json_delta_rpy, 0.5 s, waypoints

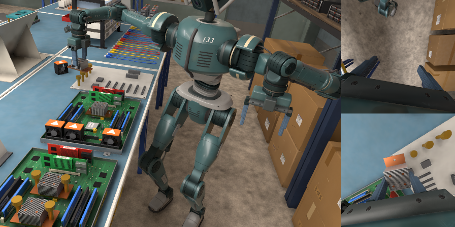R 304 -504 142, 1 0 -100, -98 -21 -1, 56. L 351 408 218, 0 0 -100, -26 97 0, 110. Base. Camera 1183 567 679, -74 -44 -50, -57 81 12

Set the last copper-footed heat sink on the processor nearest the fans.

{"right": {"position": {"x": 111.3, "y": 165.8, "z": -1.3}, "rotation": {"roll": 0.4, "pitch": 0.4, "yaw": 9.2}, "grip": 0.42}, "left": {"position": {"x": 0.0, "y": 0.1, "z": 0.1}, "rotation": {"roll": -0.1, "pitch": 0.0, "yaw": 0.0}}}
